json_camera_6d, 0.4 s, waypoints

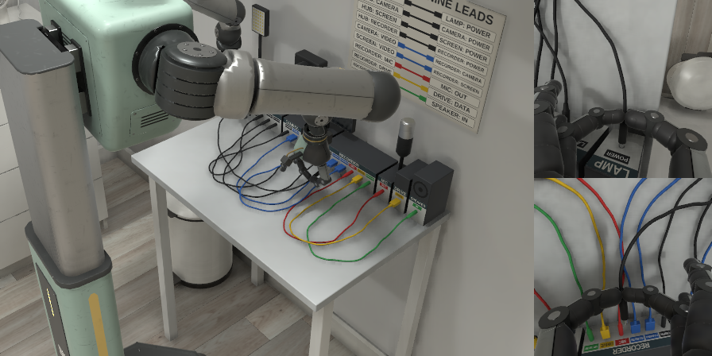R 110 4 1776, -3 69 73, -65 -56 51, 0, tips 0 -11 129, 23 77 146, 0 7 131, -23 77 146. L -99 -207 2114, 7 96 29, -65 -18 74, 0, tips 0 11 129, 23 -78 145, 0 -6 132, -23 -78 145. Base. Camera 1156, 2 -79 -61
{"right": {"position": [0.110, 0.004, 1.776], "rotation": [-0.756, 0.459, -0.466, -0.654, -0.563, 0.506], "gripper": 0.000, "thumb": [0.000, -0.011, 0.129], "index": [0.023, 0.077, 0.146], "middle": [0.000, 0.007, 0.131], "ring": [-0.023, 0.077, 0.146]}, "left": {"position": [-0.099, -0.207, 2.114], "rotation": [-0.759, 0.234, -0.607, -0.647, -0.178, 0.741], "gripper": 0.000, "thumb": [0.000, 0.011, 0.129], "index": [0.023, -0.078, 0.145], "middle": [0.000, -0.006, 0.132], "ring": [-0.023, -0.078, 0.145]}, "base": [0.000, 0.000, 0.000]}

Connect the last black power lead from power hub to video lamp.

{"right": {"position": [0.110, 0.004, 1.777], "rotation": [-0.758, 0.460, -0.463, -0.652, -0.561, 0.510], "gripper": 0.000, "thumb": [0.000, -0.004, 0.126], "index": [0.023, 0.077, 0.146], "middle": [0.000, -0.003, 0.125], "ring": [-0.023, 0.077, 0.146]}, "left": {"position": [-0.097, -0.209, 2.115], "rotation": [-0.772, 0.275, -0.573, -0.627, -0.183, 0.757], "gripper": 0.000, "thumb": [0.000, -0.002, 0.121], "index": [0.023, -0.077, 0.145], "middle": [0.000, 0.015, 0.116], "ring": [-0.023, -0.078, 0.145]}, "base": [0.000, 0.000, 0.000]}
